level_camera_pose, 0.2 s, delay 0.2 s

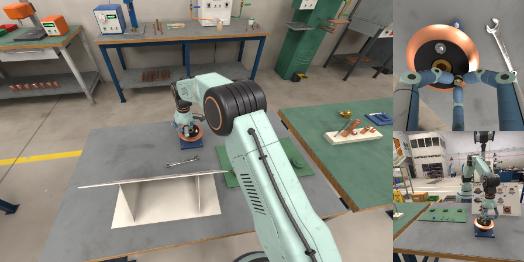R -57 602 559, 0 100 0, -72 0 -69, 19, tips 0 -18 132, 15 9 133, -16 9 133. Base. Camera 1551, 0 73 69, 100 0 0
R486651390500600500428500431019t500500500i500500500m500500500 B500500500

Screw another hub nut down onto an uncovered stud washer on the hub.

R486651390500600500461500408020
